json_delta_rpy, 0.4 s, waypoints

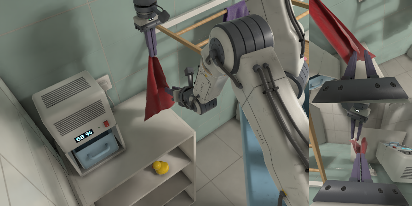R 655 -344 1283, 0 0 -100, 71 71 0, 2. L 606 -343 1113, 53 -70 -47, -84 -49 -21, 21. Camera 464 331 1737, 22 -67 -71, -98 -18 -12

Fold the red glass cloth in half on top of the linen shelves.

{"right": {"position": {"x": 0.0, "y": 0.1, "z": 0.2}, "grip": 0.04}, "left": {"position": {"x": 0.0, "y": 0.0, "z": 0.1}, "rotation": {"roll": -0.3, "pitch": -0.4, "yaw": 0.0}, "grip": 0.18}}
